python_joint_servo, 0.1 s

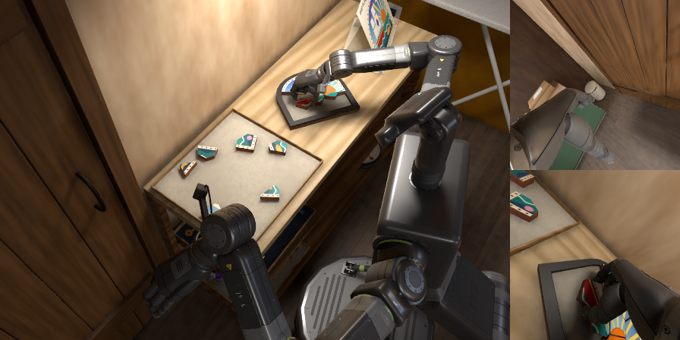R joints 121 98 -123 118 61 -53 39, 417 -461 39, 0 0 -100, 99 -15 0, 34, tips 15 12 124, 15 79 126, 6 43 68, -10 41 62, -22 40 55. L joints 130 64 -80 102 74 -115 66, 447 396 364, 0 0 -100, -76 -65 0, 96, tips 15 12 123, 21 -106 124, 4 -106 125, -13 -107 122, -28 -104 102. Torso joints 216. Base. Camera 189 665 1240, 20 -54 -82, -95 -33 -1
right.servo_j([2.119, 1.707, -2.153, 2.054, 1.056, -0.916, 0.675])
right.gripper.move(0.034)
right.move_thumb(0.015, 0.012, 0.124)
right.move_index(0.015, 0.079, 0.126)
right.move_middle(0.006, 0.043, 0.068)
right.move_ring(-0.010, 0.041, 0.062)
right.move_little(-0.022, 0.040, 0.055)
left.servo_j([2.263, 1.116, -1.399, 1.773, 1.300, -2.012, 1.152])
left.gripper.move(0.096)
left.move_thumb(0.015, 0.012, 0.123)
left.move_index(0.021, -0.106, 0.124)
left.move_middle(0.004, -0.106, 0.125)
left.move_ring(-0.013, -0.107, 0.122)
left.move_little(-0.028, -0.104, 0.102)
torso.move(0.216)
base.move(0.000, 0.000, 0.000)

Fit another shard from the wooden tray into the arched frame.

right.servo_j([2.127, 1.711, -2.122, 2.063, 1.081, -0.951, 0.660])
right.gripper.move(0.038)
right.move_thumb(0.015, 0.009, 0.124)
right.move_index(0.015, 0.082, 0.126)
right.move_middle(0.006, 0.043, 0.069)
right.move_little(-0.021, 0.040, 0.055)
